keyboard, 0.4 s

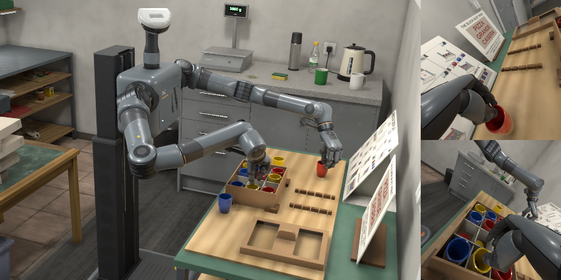R 196 779 1576, -1 99 11, 45 -9 89, 24, tips 17 27 123, 25 68 125, 6 66 124, -13 41 62. L 508 807 1788, -4 100 -5, -44 3 90, 0, tips 16 -37 124, 24 -55 125, 6 -53 125, -13 -41 66. Base. Camera 878, 2 37 93, 100 -5 0

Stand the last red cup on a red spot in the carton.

R> a51 r11 s34 k1 q11 index 0 -1 0 ring 0 0 1 L> thumb 3 -19 -9 index -1 9 -4 middle 0 10 -6 ring 0 0 -3
